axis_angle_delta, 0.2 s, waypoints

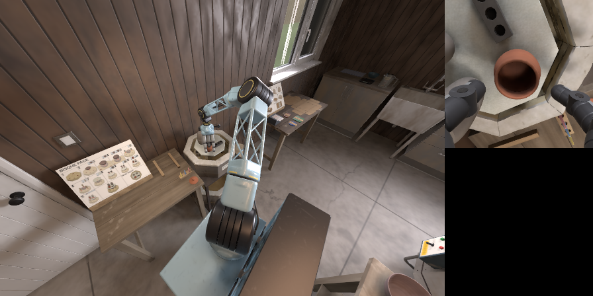R 623 -491 199, 1 -1 -100, -75 67 -1, 83, tips 0 -54 176, 30 125 157, 0 52 178, -30 122 160. Base. Head -52 46. Camera -11 139 1031, 42 -55 -72, -79 -61 0

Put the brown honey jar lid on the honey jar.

position: -0.2 0.9 0.9; rotation: 0.01 0.00 1.00 1.5; gripper: 7.3; thumb: 0.0 0.6 0.0; index: 0.0 -0.1 0.0; middle: 0.0 -0.6 0.0; ring: 0.0 0.3 -0.3
base: 0.0 0.0 0.0
